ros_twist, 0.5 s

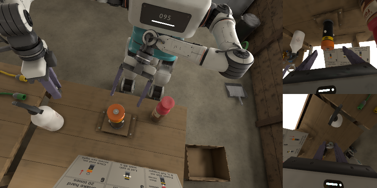R 530 -329 323, 19 9 -98, -87 -44 -21, 37. L 472 -86 252, 75 -19 -63, 15 98 -12, 110. Base. Camera 712 -50 845, -42 4 -91, -18 97 13

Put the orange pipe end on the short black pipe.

right_twist: {linear: {x: 0.000, y: 0.197, z: -0.039}, angular: {x: 0.01, y: 0.01, z: 0.00}}
right_gripper: {position: 0.000}
left_twist: {linear: {x: 0.018, y: -0.021, z: -0.043}, angular: {x: 0.17, y: -0.30, z: -0.35}}
left_gripper: {position: 0.110}
cmd_vel: {linear: {x: 0.000, y: 0.000}, angular: {z: 0.000}}
